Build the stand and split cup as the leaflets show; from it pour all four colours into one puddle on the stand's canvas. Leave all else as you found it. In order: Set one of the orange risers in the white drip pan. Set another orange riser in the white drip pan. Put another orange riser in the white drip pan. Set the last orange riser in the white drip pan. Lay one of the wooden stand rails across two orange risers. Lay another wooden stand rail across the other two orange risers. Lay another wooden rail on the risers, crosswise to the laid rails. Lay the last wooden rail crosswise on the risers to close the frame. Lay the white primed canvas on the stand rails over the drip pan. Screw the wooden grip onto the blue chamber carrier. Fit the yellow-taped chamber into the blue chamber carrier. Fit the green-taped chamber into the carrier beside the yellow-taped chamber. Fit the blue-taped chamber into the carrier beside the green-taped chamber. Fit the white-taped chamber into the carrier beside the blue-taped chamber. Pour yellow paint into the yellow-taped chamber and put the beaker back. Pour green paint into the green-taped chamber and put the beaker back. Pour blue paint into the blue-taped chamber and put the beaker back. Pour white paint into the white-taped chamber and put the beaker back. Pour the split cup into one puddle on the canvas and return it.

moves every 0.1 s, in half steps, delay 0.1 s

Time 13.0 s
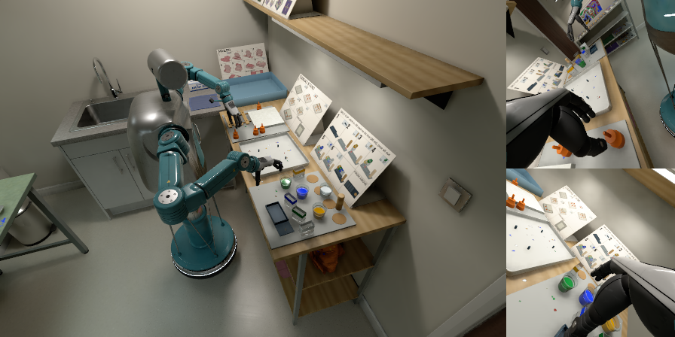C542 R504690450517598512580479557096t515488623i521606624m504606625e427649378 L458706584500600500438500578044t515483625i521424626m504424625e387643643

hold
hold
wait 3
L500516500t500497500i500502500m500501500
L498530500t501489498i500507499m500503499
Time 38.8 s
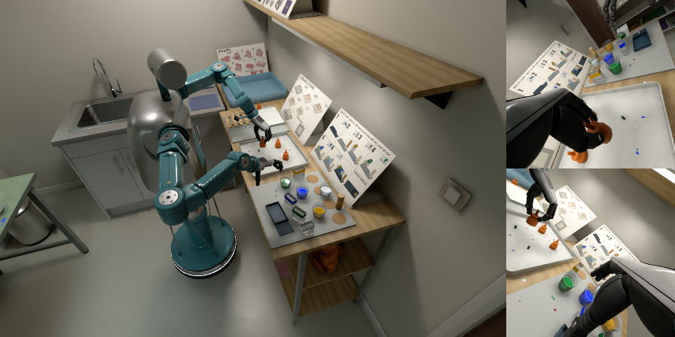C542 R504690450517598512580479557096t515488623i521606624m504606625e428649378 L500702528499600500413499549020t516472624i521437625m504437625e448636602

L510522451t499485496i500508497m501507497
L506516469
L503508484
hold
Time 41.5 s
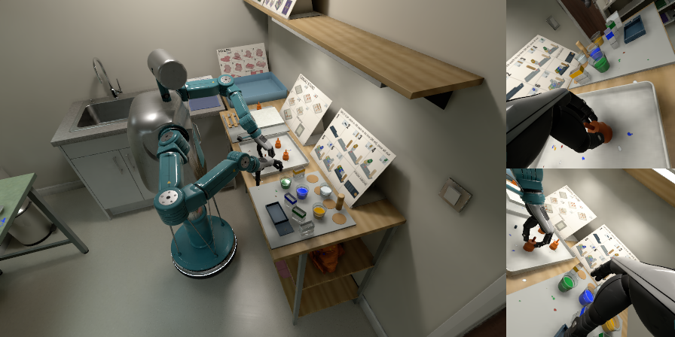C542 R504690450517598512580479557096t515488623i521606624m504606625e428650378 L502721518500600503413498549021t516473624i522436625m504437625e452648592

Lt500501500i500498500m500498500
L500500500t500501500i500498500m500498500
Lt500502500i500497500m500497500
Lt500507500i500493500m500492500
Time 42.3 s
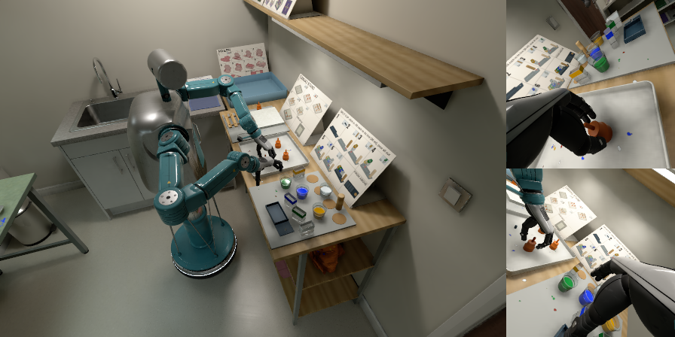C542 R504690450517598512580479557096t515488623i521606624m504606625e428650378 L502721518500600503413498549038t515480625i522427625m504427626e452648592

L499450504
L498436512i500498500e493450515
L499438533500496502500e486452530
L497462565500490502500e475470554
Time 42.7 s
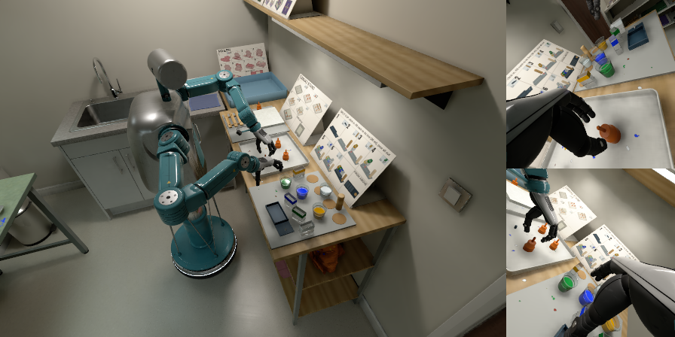C542 R504690450517598512580479557096t515488623i521606624m504606625e427649378 L502709521500600503412498548043t515482625i521424626m504423626e451639595

L495484593500488500500e465488572
L496496609500486500500e458494577
L495498611500486500500e452494576
L494500609500486500500e449494569
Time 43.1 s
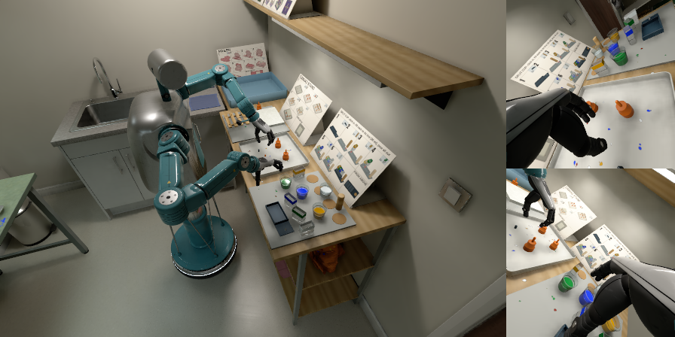C542 R504690450517598512580479557096t515488623i521606624m504606625e427650378 L501707542500600502408499540044t515482625i521424626m504423626e442637611

L494500609500486500500
L495500611500486500500
L495500611500486500500
L495498611500486500500e440494551
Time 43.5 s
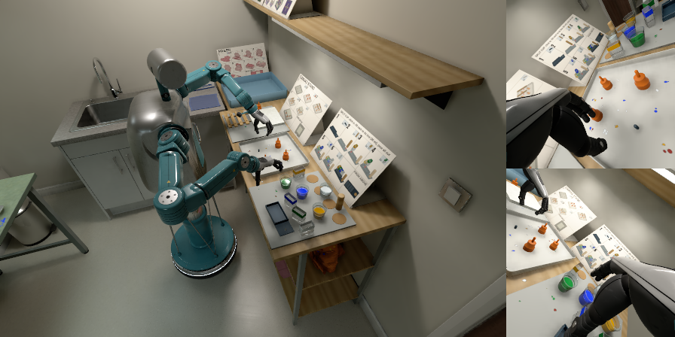C542 R504690450517598512580479557096t515488623i521606624m504606625e427649378 L500707565500600502405499530044t515482625i521424626m504423626e430638624

L495498611500486500500
L496498609500486500500
L495498611500486500500
L493498611500486500500
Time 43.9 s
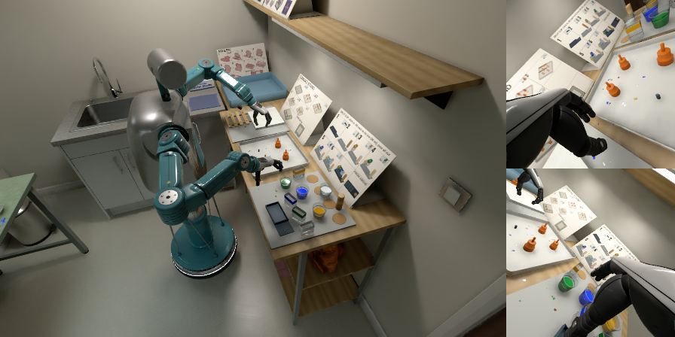C542 R504690450517598512580479557096t515488623i521606624m504606625e427649378 L499706588500600501402500521044t515482625i521424626m504423626e418638633

L493500611500486500500e452500525
L496500609500486500500
L496498609500486500500
L495498611500486500500
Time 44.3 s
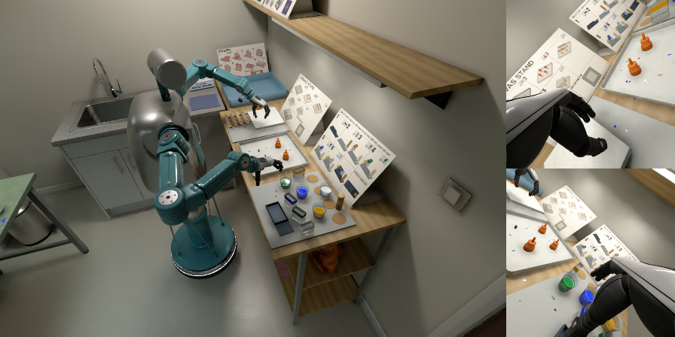C542 R504690450517598512580479557096t515488623i521606624m504606625e427649378 L498706611500600501401500511044t515482625i521424626m504423626e409638638

L493498611500486500500
L494500609500486500500
L496500609500486500500e485504505
L495500611500486500500e493502503
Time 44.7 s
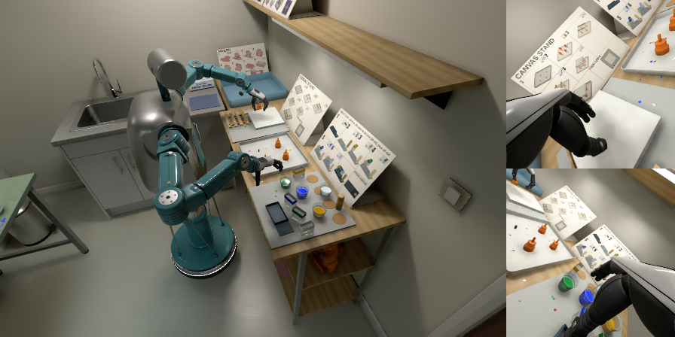C542 R504690450517598512580479557096t515488623i521606624m504606625e427649378 L497706634500600500400500501044t515482625i521424626m504423626e403640640

L495498611500486500500
L494498609500486500500
L495498603502488500500
L496500589502488500500
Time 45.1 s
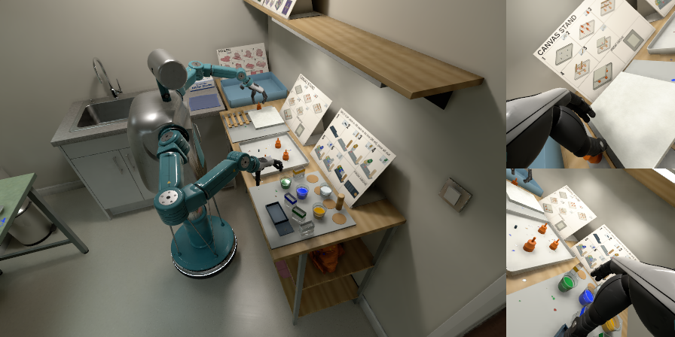C542 R504690450517598512580479557096t515488623i521606624m504606625e427650378 L496706657499600500400499491044t515482625i521424626m504423626e404643640

L498500569500490500500
L498500549500494498500
L498500530
hold
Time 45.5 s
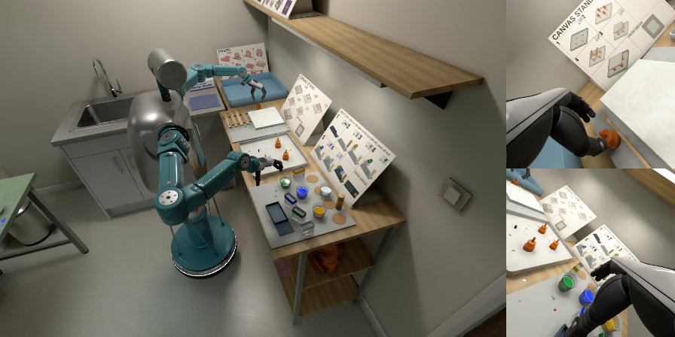C542 R504690450517598512580479557096t515488623i521606624m504606625e427650378 L495706668500600500401500486044t515482625i521424626m504423626e407645639

hold
hold
hold
hold
hold
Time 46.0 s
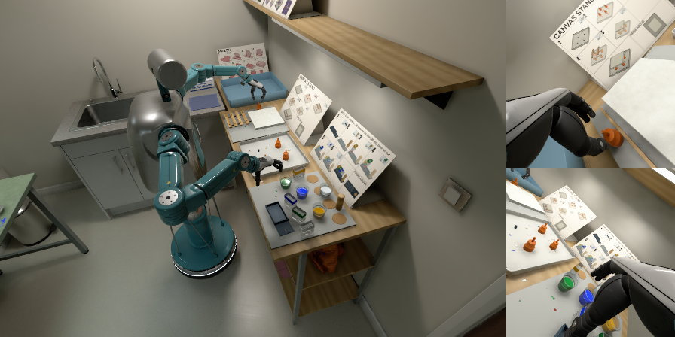C542 R504690450517598512580479557096t515488623i521606624m504606625e427650378 L495706668500600500401500486044t515482625i521424626m504423626e407645639

hold
L502514500t500498500i500502500m500501500
L502530498t500492499i500505499m500503499
L502540498t500497500i500503500m500503500
L500540500t500495499i500504499m500503499
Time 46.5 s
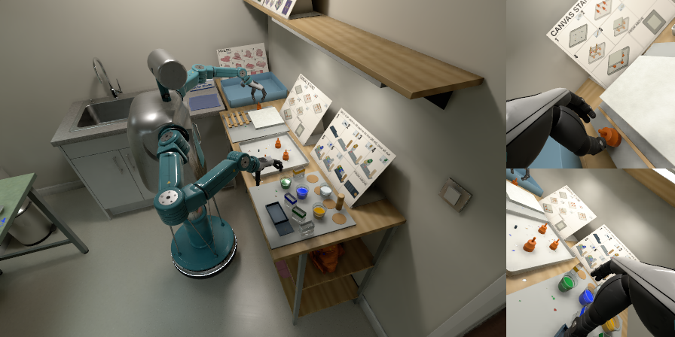C542 R504690450517598512580479557096t515488623i521606624m504606625e428650378 L496711668500600500401500486036t515478624i521428625m504426625e408647638

L500540500500498500500t501488498i499509499m500505499e511512496
L500540500t500501500i499500500m500501500
L500532500i500497501
L500524500
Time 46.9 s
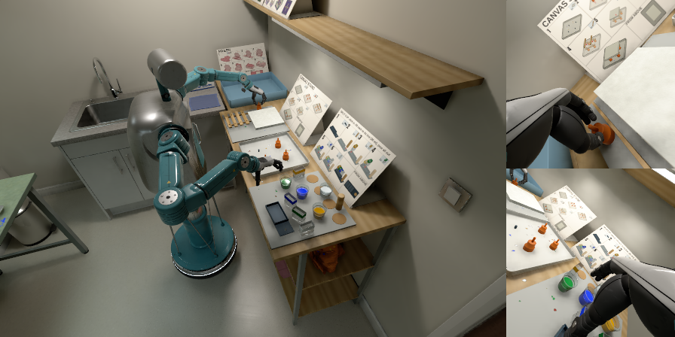C542 R504690450517598512580479557096t515488623i521606624m504606625e427649378 L496719668500600500401500486031t515475624i521430625m504428625e410650637

L500512500
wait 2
L500500500
hold
Lt500495500i500507499m500505500
hold
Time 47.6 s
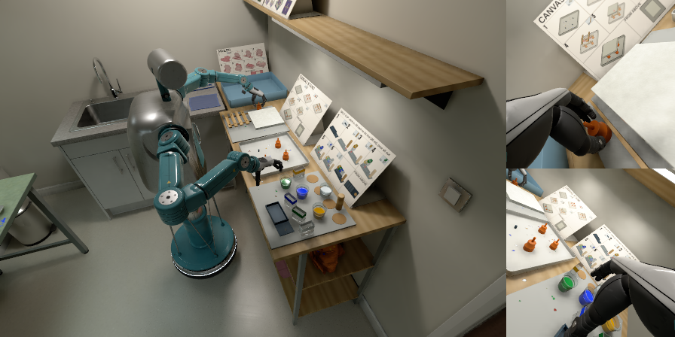C542 R504690450517598512580479557096t515488623i521606624m504606625e428649378 L496720668500600500401500486035t515478624i521428626m504428625e410651637

Li500506500m500505500
Lt500497500i500504500m500505500
Lt500497500i500504500m500505500
Lt500497500i500503500m500505500
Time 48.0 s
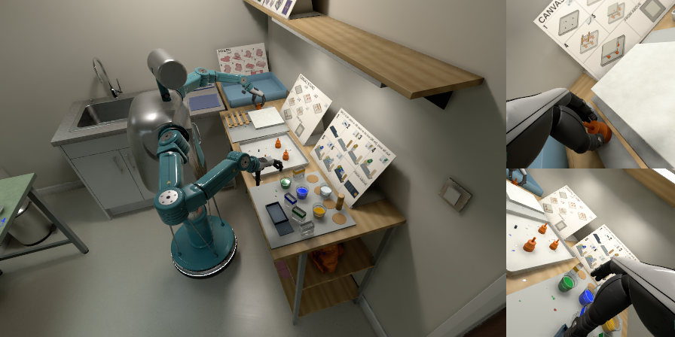C542 R504690450517598512580479557096t515488623i521606624m504606625e428649378 L496720668500600500401500486024t515474624i521435625m504434625e410651637

Lt499500500i500501500m500501500
Lt501491498i500505498m500502499
Lt501483495i499510496m500504497
Lt502477493i499513495m500507497
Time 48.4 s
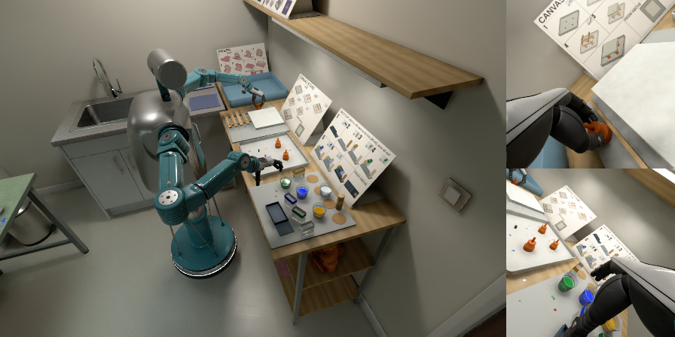C542 R504690450517598512580479557096t515488623i521606624m504606625e427649378 L496720668500600500401500486021t515473624i521437625m504436625e410651637

Lt502479493
Li499513496m500507498
hold
hold
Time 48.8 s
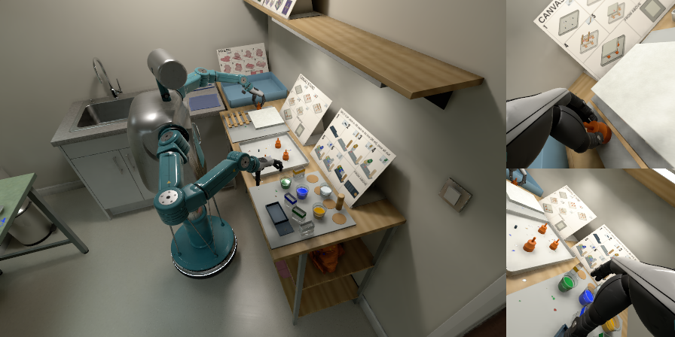C542 R504690450517598512580479557096t515488623i521606624m504606625e427649378 L496720668500600500401500486019t515471624i521437625m504436625e410651637

Li500514496m501508497
L500496500
L500480500
L500458500
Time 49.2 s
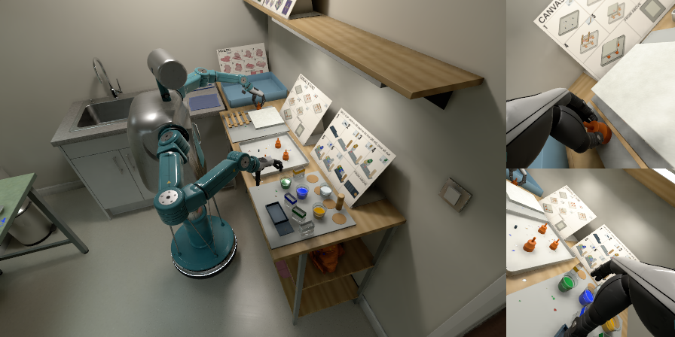C542 R504690450517598512580479557096t515488623i521606624m504606625e427649378 L496720668500600500401500486019t515471624i521437625m504436625e410651637

L500432500
L499416496
L500426471
L500448443e470458508
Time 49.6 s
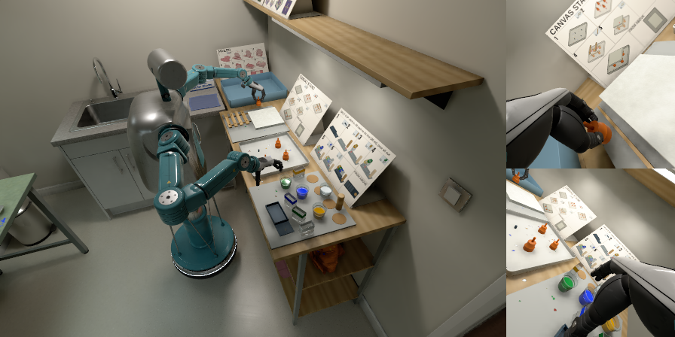C542 R504690450517598512580479557096t515488623i521606624m504606625e428649378 L496705667500600500401500485019t515471624i522437625m504436625e406644639

L499474414
L499490398
L498500389
L499500387
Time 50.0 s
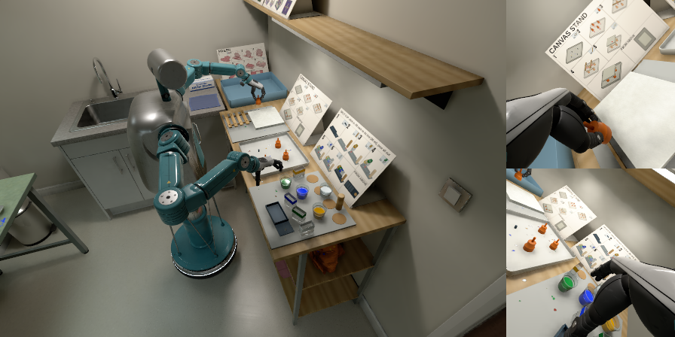C542 R504690450517598512580479557096t515488623i521606624m504606625e428649378 L495701649500600501401500486019t515471624i522437625m504436625e401638640

L497500387
L499500387e511486496
L499500387e522484492
L499500387
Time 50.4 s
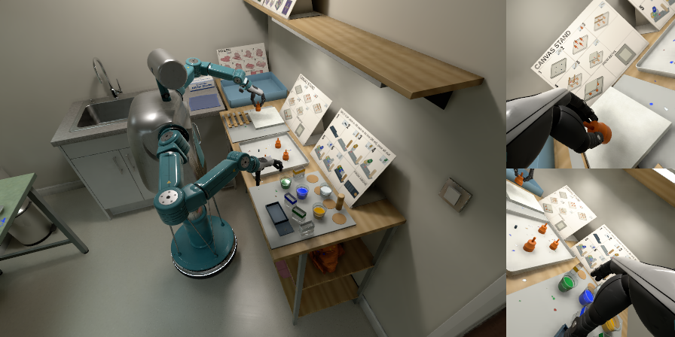C542 R504690450517598512580479557096t515488623i521606624m504606625e428649378 L495701626500600501401500486019t515471624i522437625m504436625e403636640

L498500389
L498500389
L499500387e552488478
L499500387e557486471
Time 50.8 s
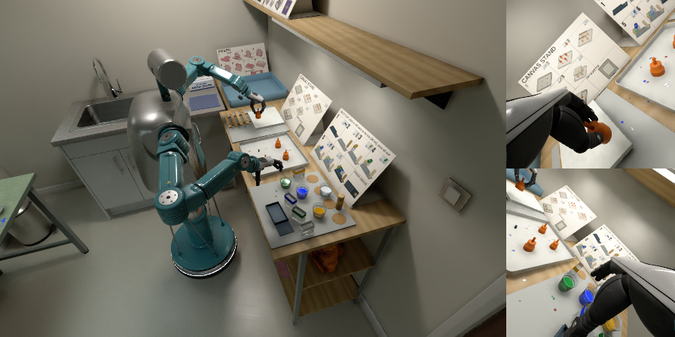C542 R504690450517598512580479557096t515488623i521606624m504606625e428649378 L494701603500600501401500486019t515471624i522437625m504436625e411634636

L498500389e560488465
L498500389
L498500389
L499502387
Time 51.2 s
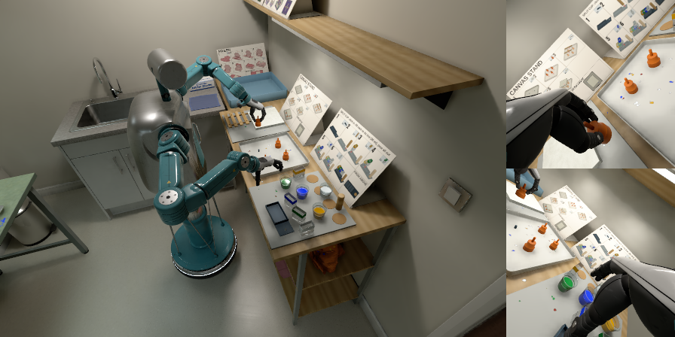C542 R504690450517598512580479557096t515488623i521606624m504606625e428649378 L494700579500600500401500486019t515471624i522437625m504436625e425633628

L498504389e569494441
L497508393e566496436
L498518410e558506438
L499526426e548516445
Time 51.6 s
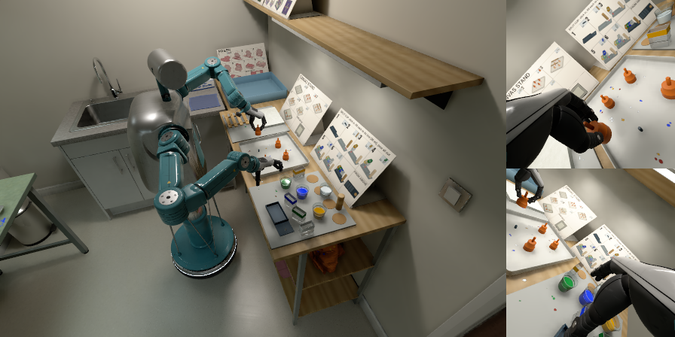C542 R504690450517598512580479557096t515488623i521606624m504606625e428649378 L494702557500600500401500486019t515471624i522437625m504436625e438633615

L498524449e533514460
L499516467
L501506484
hold
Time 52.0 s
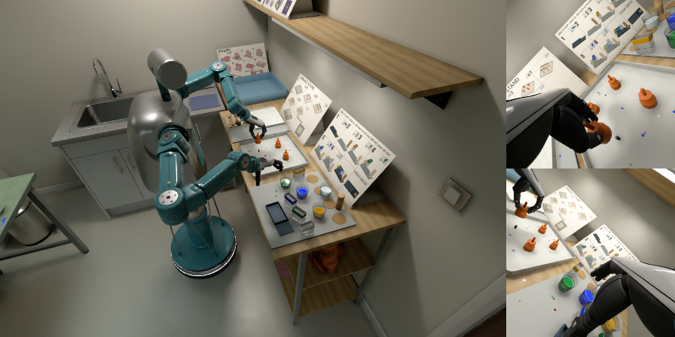C542 R504690450517598512580479557096t515488623i521606624m504606625e428649378 L493706547500600500401500486019t515471624i522437625m504436625e443635609

L500500500
hold
hold
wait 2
L500518500
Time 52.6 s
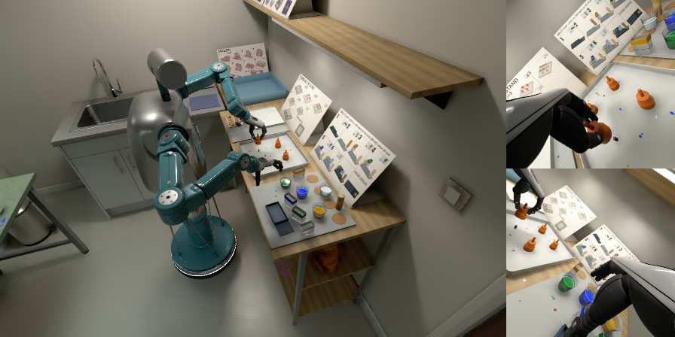C542 R504690450517598512580479557096t515488623i521606624m504606625e427649378 L493706547500600500401500486019t515471624i522437625m504436625e443635609

L500536500498500498500
L500544500499500496500
L500538500
L498530500
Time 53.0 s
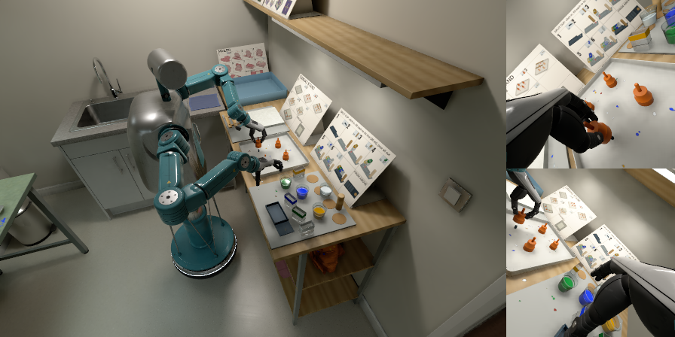C542 R504690450517598512580479557096t515488623i521606624m504606625e428649378 L493714547502600500401502485019t515471624i522437625m504436625e444641608

L498522498
L500520498
L500520500
L500520500e503508496
